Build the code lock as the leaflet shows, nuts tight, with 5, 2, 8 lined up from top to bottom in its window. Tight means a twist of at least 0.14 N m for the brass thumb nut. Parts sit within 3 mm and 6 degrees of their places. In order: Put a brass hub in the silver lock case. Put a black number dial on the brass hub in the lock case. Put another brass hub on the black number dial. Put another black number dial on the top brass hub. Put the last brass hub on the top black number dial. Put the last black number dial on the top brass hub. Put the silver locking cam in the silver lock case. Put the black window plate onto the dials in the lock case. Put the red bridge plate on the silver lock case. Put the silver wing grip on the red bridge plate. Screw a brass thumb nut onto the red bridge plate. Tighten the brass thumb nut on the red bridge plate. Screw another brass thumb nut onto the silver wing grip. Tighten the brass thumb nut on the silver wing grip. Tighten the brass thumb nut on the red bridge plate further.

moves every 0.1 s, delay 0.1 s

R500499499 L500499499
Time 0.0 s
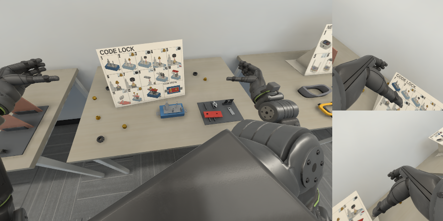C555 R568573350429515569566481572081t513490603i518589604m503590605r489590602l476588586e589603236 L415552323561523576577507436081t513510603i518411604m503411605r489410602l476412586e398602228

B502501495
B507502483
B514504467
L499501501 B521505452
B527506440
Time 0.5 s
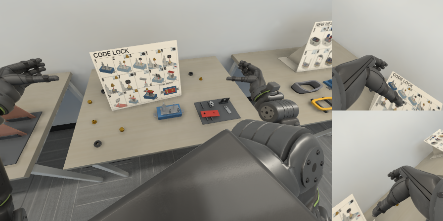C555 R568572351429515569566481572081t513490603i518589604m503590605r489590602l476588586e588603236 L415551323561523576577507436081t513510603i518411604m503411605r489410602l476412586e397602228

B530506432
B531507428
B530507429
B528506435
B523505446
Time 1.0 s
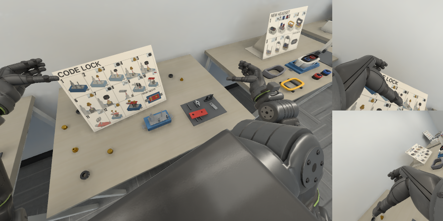C555 R568572350429515569566481572081t513490603i518589604m503590605r489590602l476588586e589603236 L415552323561523576577507436081t513510603i518411604m503411605r489410602l476412586e398602228

B517504460
B511503476
hold
hold
hold
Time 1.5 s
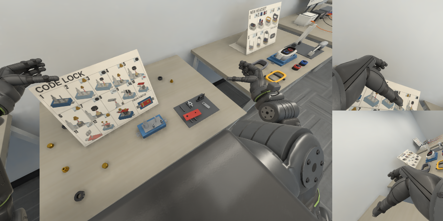C555 R568572350429515569566481572081t513490603i518589604m503590605r489590602l476588586e589603235 L415551323561523576577507436081t513510603i518411604m503411605r489410602l476412586e398602227

hold
hold
hold
Lm500503500
Li498500500m500520498r500513501l500504502
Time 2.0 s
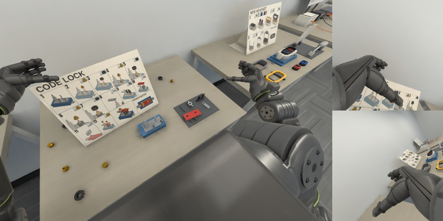C555 R568573350429515569566481572081t513490603i518589604m503590605r489590602l476588586e589603236 L415552323561523576577507436081t513510603i518411604m503411605r489410602l476412586e398602228

Li496500500m501543483r500537494l502524506
Li496500500m502547463r502553471l505549493
Li497500500m501530463r502541456l506550469
Lm501511476r502520463l504530460
Lr501504482l501507472
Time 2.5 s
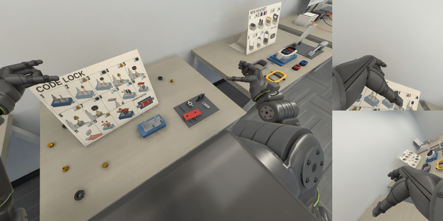C555 R568573350429515569566481572081t513490603i518589604m503590605r489590602l476588586e589603236 L415552323561523576577507436061t513510603i513411604m505462567r491466563l482468562e398602228

Lm500501495l500499488
Rt500501501i500499501m500498500r500498500l500499501 L500500498t500499500i500501500r500500496
R498501498500497499500t500507501i500493501m500493500r500493500l500495503 L498506494499500501500t500493501i500506501
R494502496499493497500t500511501i500488501m500488500r500488500l500491504 L495514488497501502500t500488501i500512501l500500499
R489505494497486494500t500514501i500490500m500488500r500488500l500491504e532460492 L491526479494501505500t500485501i500515501
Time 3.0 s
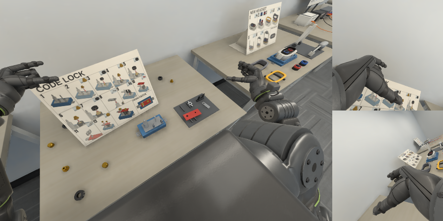C555 R567573350427516567564481574074t513496604i518581607m503583605r490583602l476583588e591601235 L414553322561525575576507436052t513504604i513418605m505463562r492467556l482467550e398603225

R484508492496480491500t500513500m500488500r500488500l501492503e539449495 L487538469492501507500t500487500i500514500
R480510491495475489500t500510500i500493499m500489500r500490500l500491502e534457503 L483549462490502508500t500488500i500513500
R477511490495472488500t500505500i500496500m500495500r500495500e519483513 L481556458488502509500t500486500i500512500
R475511489495470487500t500503500i500495500m500496500r500496500e506508522 L480559456487503509500t500492500i500506500
R473510489496469487500i500499500m500499500e499522530 L480561456486503510500t500501500i499500500
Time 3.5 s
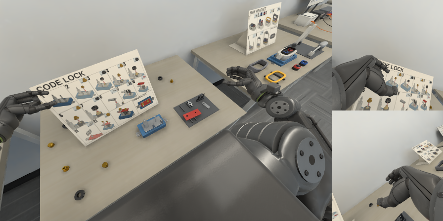C555 R559578346413532539534480592049t513509605i518571605m503570605r490570602l477571592e601589237 L407573307559541570574506434022t513485605i513437605m505463562r492467556l482467550e397603201

R473510489496468486500t500509500i500497500m500498500e500522536 L480561455487503510500t500499500i500503500
R473511489495468486500t500501500m500499500e507510538 L480561455487502510500t500497500
R473511489495468486500t500506500i500496500m500497500 L480561455487502510500i500504500
R473512489494469486500t500496500i500499500m500500499 L480561455486502510500t500493499i500507499
R472512490494469486500t500497500m500501500 L480561455486503510500t501481495i502518495m500500498r500500498l500500498
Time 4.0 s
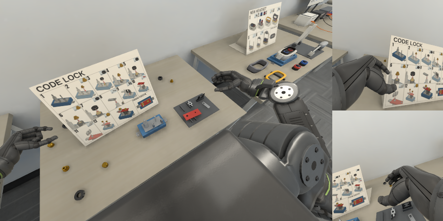C555 R548583341413549497487484598040t513514605i518567605m503567605r490568602l476571592e604593252 L399598289554560559572504430017t513482604i513441605m505463562r492467556l482467550e403597176

R472512490494469486500m500501500 L479562455486503510500t500499500i500501500m500501500r500499500l501500500
R473511491495470486500 L480559457487502510500i499494501m500500501
R475511491496473487500 L481555460488502509500r500500501l500500501
R479509493497478490500 L485544468490501508500
R485506494497484493500 L489532476492501506500
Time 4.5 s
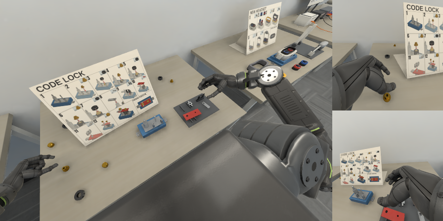C555 R538588336432562461448496585045t513511605i518568605m503568605r490568602l476571592e610585269 L391621272547575546569501428016t513480604i513441605m505463563r492466556l482467550e409592164

R491503496498491495500 L494519485
L497510492
R498500499500499499500
hold
hold
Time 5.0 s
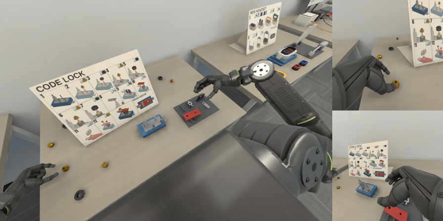C555 R535589335438564455441500581045t513511605i518568605m503568605r490568602l476571592e611583274 L390627268545579542569500427017t513481604i513440605m505463563r492467556l482467550e411591162

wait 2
L505505503
L509510506
L510514508
L509515507
L505515504
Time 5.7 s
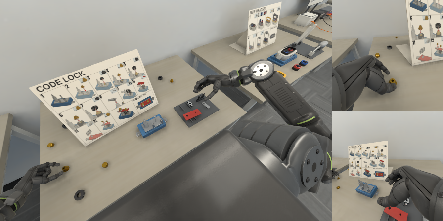C555 R535589335438564455441500581045t513511605i518568605m503568605r490568602l476571592e611583274 L392630271545579542569500427017t513481604i513440605m505463563r492467556l482467550e411594164

L503513502
L501509500
hold
hold
hold
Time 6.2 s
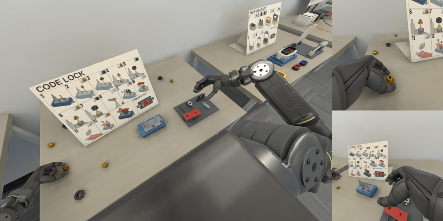C555 R535589335438564455441500581045t513511605i518568605m503568605r490568602l476571592e611583274 L393634271545579542569500427017t513481604i513440605m505463563r492467556l482467550e412596164

hold
Lt500495500i500504500
hold
Lt500495500i500504500
Lt500496500i500504500
Lt500496500i500504500
Lt500496500i500505500
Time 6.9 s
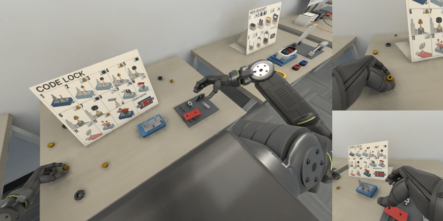C555 R535589335438564455441500581045t513511605i518568605m503568605r490568602l476571592e611583274 L393634271545579542569500427008t513475604i513445605m505463563r492467556l482467550e412596164

Lt499496500i500505500
Lt499496500i500505500
Lt500498499i500503499
Lt501493497i501507497m500500498r500500498l500500499
Lt502489496i502511496m500500497l501500498
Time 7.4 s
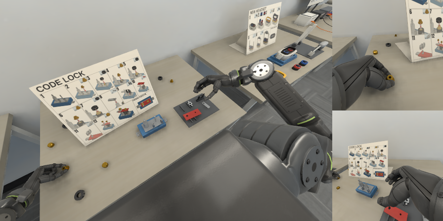C555 R535589335438564455441500581045t513511605i518568605m503568605r490568602l476571592e611583274 L393634271545579542569500427004t513472605i513449606m505463563r492467556l482467550e412596164

Lt502488496r500500497
Lt501488496m500500497l501500498
Lr500500498l501500498
Li502511496m500500497r500500498
Lt501490497r500500498l500500498
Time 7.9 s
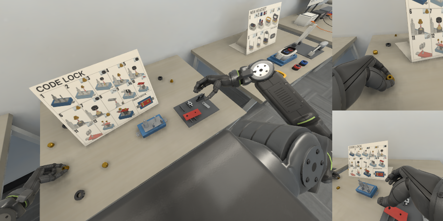C555 R535589335438564455441500581045t513511605i518568605m503568605r490568602l476571592e611583274 L393634271545579542569500427003t513471604i513449605m505463558r492467552l483467547e412596164

hold
Lm500500498r500500498l500500498
L500498500
L500492500m500500498r500500498l500499498
L500485500
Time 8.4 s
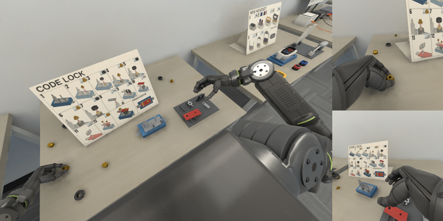C555 R535589335438564455441500581045t513511605i518568605m503568605r490568602l476571592e611583274 L393634271545579542569500427003t513471604i514450605m505463556r492467550l482467545e412596164

L500479499m500500498r500499499
L500478499
L500483499
L500490500m500499499r500499499l500499499
hold
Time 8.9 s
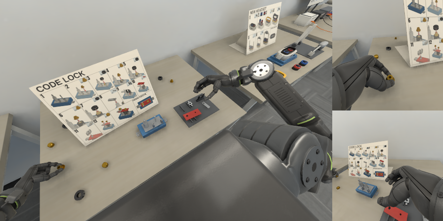C555 R535589335438564455441500581045t513511605i518568605m503568605r490568602l476571592e611583274 L393627271545579542569500427003t513471604i514450605m505463553r492466548l482466543e411594164

hold
hold
Lr499499499
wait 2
L508496504500505500500
L517492510500509500500
L531485519500517500500
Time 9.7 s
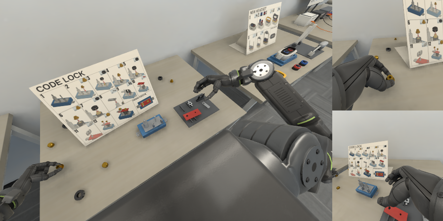C555 R535589335438564455441500581045t513511605i518568605m503568605r490568602l476571592e611583274 L394625272546579541567500426003t513471604i514450605m505462553r491465547l482465543e409593164

L542480526500522500500
L552475532500528501500
L558473535500531501500e467501546
L562472537500533501500e472511558
L564473538500533500500e481521568
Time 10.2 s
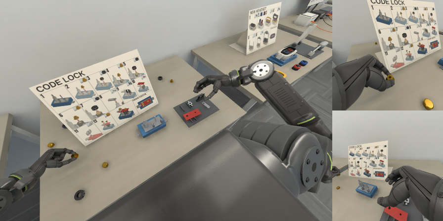C555 R535589335438564455441500581045t513511605i518568605m503568605r490568602l476571592e611583273 L413617283556579524539500408003t513471604i514450605m505462553r491465547l482465543e397593179

L565475539500534500500e489526578
L566478539501535500500t502489496r500499500
L568480540501536500500e497515590
L569483540501536500500e495500592
L570487541501536500500e496487594
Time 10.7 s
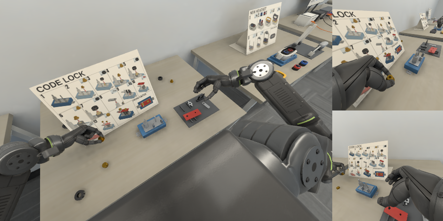C555 R535589335438564455441500581045t513511605i518568605m503568605r490568602l476571592e611583273 L439609298561579495492500400003t514471604i514450605m505462553r491464547l482465543e394600212

L570490540501536500500e502478593
L570494540501535500500e511473593
L570496540501535501500e522470592
L569499539502534501500e534470589
L566500538502533501500e542467583
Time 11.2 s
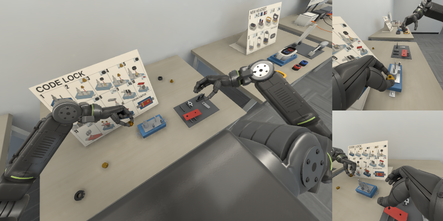C555 R535589334438564455441500581045t513511605i518568605m503568605r490568602l476571592e611583273 L467606314551579467445500416003t514471604i514450605m505462553r491464547l482465543e399591250

L556502531502528500500e542470567
L543505523501521500500e536474550
L526508513501512500500e524483530
L513511506501506500500e513491515
L504509502e504494506
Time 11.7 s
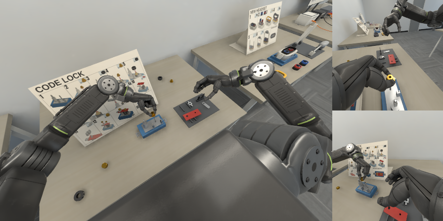C555 R535589334438564455441500581045t513511605i518568605m503568605r490568602l476571592e611583272 L485608324537580453421501439003t514471604i514450605m505462553r491464547l482465543e411581269

Le500495503
hold
L500500499
hold
hold
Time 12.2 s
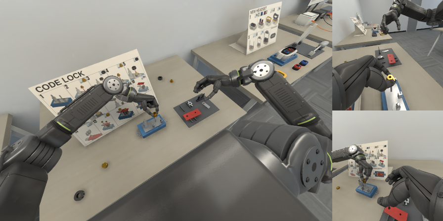C555 R535589334438564455441500581045t513511605i518568605m503568605r490568602l476571592e611583273 L486610324537580453420501440003t514471604i514450605m505462553r491464547l482465543e411580269

hold
hold
hold
L500499498
hold
hold
L499499498
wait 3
L499499498501500499500
L499500497502500499500
L499501497
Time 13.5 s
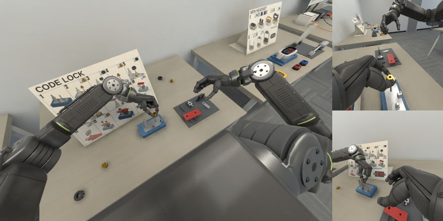C555 R535589334438564455441500581045t513511605i518568605m503568605r490568602l476571592e611583273 L486610324537580453420502440003t514471604i514450605m505462553r491464547l482465543e411580269

L499503498502500499500
L499503499
L500503499
L500503499
L500503498
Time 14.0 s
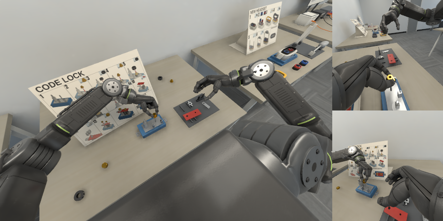C555 R535589334438564455441500581045t513511605i518568605m503568605r490568602l476571592e611583273 L486611324538581455420504440003t514471604i514450605m505462553r491464547l482465543e410581268

L499503498
hold
hold
L500500499
Lt500490497
hold
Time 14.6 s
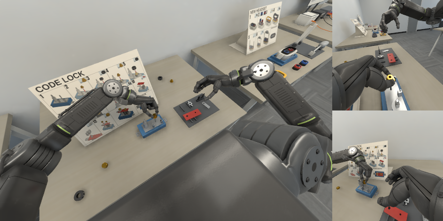C555 R535589334438564455441500581045t513511605i518568605m503568605r490568602l476571592e611583273 L486612324538581455420504440003t514471604i514450605m505462553r491464547l482465543e411582268

hold
L500506499
L500513499
L500519499
L500522498
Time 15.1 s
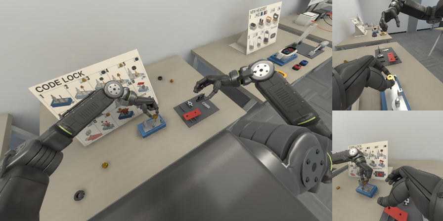C555 R535589334438564455441500581045t513511605i518568605m503568605r490568602l476571592e611583273 L486616324538581455420503440003t514471604i514450605m505462553r491464547l482465543e411584268

L500523498
L500523499
L500519499
L500513499
L499508499
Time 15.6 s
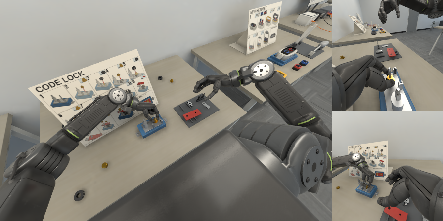C555 R535589334438564455441500581045t513511605i518568605m503568605r490568602l476571592e611583273 L486624324538581455420504440003t514471604i514450605m505462553r491464547l482465543e414588266

hold
hold
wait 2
Lt500495498i500506498
Lt499500500i499500500
Lt500501500i500499500
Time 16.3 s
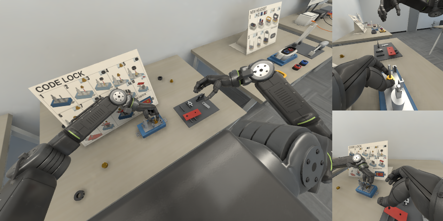C555 R535589334438564455441500581045t513511605i518568605m503568605r490568602l476571592e611583273 L486625324538581455420504440004t514472604i513449605m505462553r491464547l482465543e414588266

Lt500502500i500498500
Lt500502500i500498500
Lt500503500i500497500
Lt499505500i500495500
hold
Lt499505500i500498500
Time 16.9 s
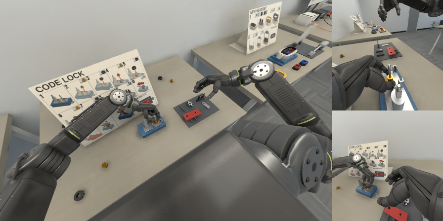C555 R535589334438564455441500581045t513511605i518568605m503568605r490568602l476571592e611583273 L486625324538581455420503440011t514476604i513444605m505462553r491464547l482465543e414588266

hold
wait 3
Rt500499500i500501500
Rt500495501i499506501m500492498r500495499l501498500 Lt499501501
Rt500487500i497514500m501475483r500480490l502485499
Rt500482499i496518499m501470466r502467471l505468487
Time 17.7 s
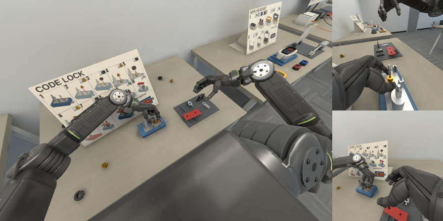C555 R535589334438564455441500581048t512506605i517574606m504558601r489561600l477566592e611583273 L486625324538581455420503440013t514478604i513443605m505462553r491464547l482465543e414588266

Rt500484498i496515498m501480466r502472459l505465470
Ri498508498m500492477r502486467l503478464 Lt499501500
Rm501498491l501493474
Rm501499494l500500486 Lt499500500
Rr500500496
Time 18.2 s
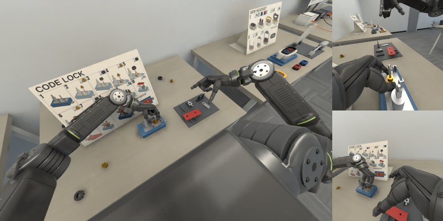C555 R535589334438564455441500581060t512490603i513588604m505536565r492534559l482532554e611583273 L486625324538581455420503440013t514478604i513443605m505462553r491464547l482465543e414588266

Rm500500497l500500497
Rr500500498e492514502
Rr500500499e486525503
Re480534505
R498501502500501499500t500504501i499496501e482528507 L500497498
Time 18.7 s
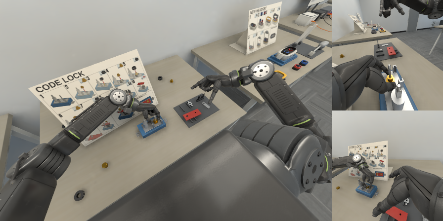C555 R535589334438564455441500581060t512490603i513588604m505536563r492534556l482532551e608589273 L486625324538581455420503440013t514478604i513443605m505462553r491464547l482465543e414588266

R494504509500504498500t500509501i499490501e491512509 L500487498
R488509519500509496500t500511501i499488501 L500474499t499499500
R481516532500515493500t500513500i500490500 L500460499t499500500m500501504r500502502l500501503e490480505
R474521544501521491500t500511500i500491500 L497452497500497499500t500501500m500502506r500503503
R469525554501526489500t500502500i500499500 L488450491499493498500t500501500i500499500m500502506r500501504l500502505
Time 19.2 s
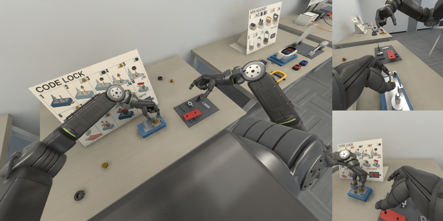C555 R530594344437568463453504588037t513505604i512573606m505536563r492534556l482532551e606590280 L486615324538581455421504439012t513478604i513443605m505463556r491466549l482466545e411583267

R466527558501528488500t501513499i501487499m500500498r500500499l501501498 L476456483498486497500t500501500i499499500m500500505r500500503l500501502
R464527560502529487500t500504500i500499500m500501500r500501500l501500500 L462466473497478495500m500500504r500500502
R464527559502529487500i500497500m500500501r500501500e487466564 L452474466497471494500m500500502r500500502l501500501
R467526558503529488500t500499500m500500501r500500501e473485561 L447480462496469493500m500500502
R470526558503529488500e456515552 L447482461496468493500r500500502
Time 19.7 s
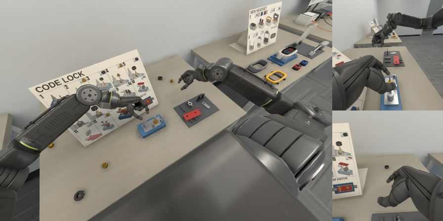C555 R516606369440579486490510599029t513511604i512568606m505537563r492534555l482532550e603579303 L472601315555577467443506418013t513479604i513442605m505464561r492466553l482467548e392579250

R469526560503529488500e440536547 L447483460496468492500l500500501
R465526561502529488500e425544544 L446483459496467492500r500500502l500500501
R461526561502529487500 L444483458495466492500l500500501
R460526560502529487500 L444483458495466492500l500500501
R462525556502528487500 L448484460495468493500r500500501l500500501
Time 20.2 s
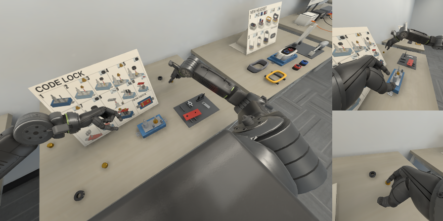C555 R504618395453588508530507595028t513511604i512568606m505537563r492534556l482532551e575593320 L451593300572569494487504401013t513479604i513442605m505464562r492466555l482467549e378572215

R466523550502525489500 L454485464496471493500
R474518539502519491500 L464489471497477495500
R482512527502514493500 L475492480498484496500
R490506515 L486495488499491498500
hold
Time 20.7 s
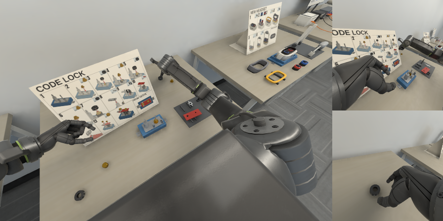C555 R494625411468593519554501584028t513511604i512568606m505537563r492534556l482532551e549595328 L437589290575564514518500402013t513479604i513442605m505464562r492466555l482467550e379561191

R499501502
hold
hold
hold
hold
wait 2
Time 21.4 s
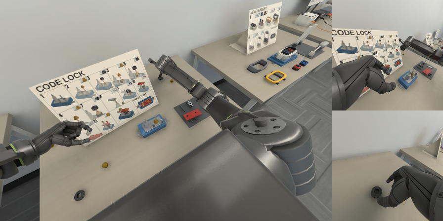C555 R494626411469593521555500584028t513511604i512568606m505537563r492534556l482532551e548594328 L436589290575564515520500402013t513479604i513442605m505464562r492466555l482467550e379560190

R501499499
L502500500
hold
R501499499
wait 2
R496505502
R492511504
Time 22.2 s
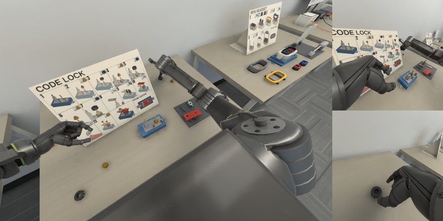C555 R494626412469593521555500584028t513511604i512568606m505537563r492534556l482532551e548594328 L436589290575564515519500402013t513479604i513442605m505464562r492466555l482467550e379561191

R489516506
R491517505
R494516503
R497514501
R499509500
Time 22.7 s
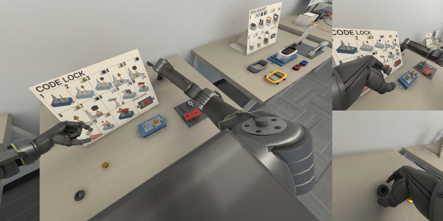C555 R490633413469593520555500584028t513511604i512568606m505537563r492534556l482532551e543595328 L436589290575564515520500402013t513479604i513442605m505464562r492466555l482467550e379561191

hold
hold
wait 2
Rt499505500i500495499
hold
Rt500505500i500495500
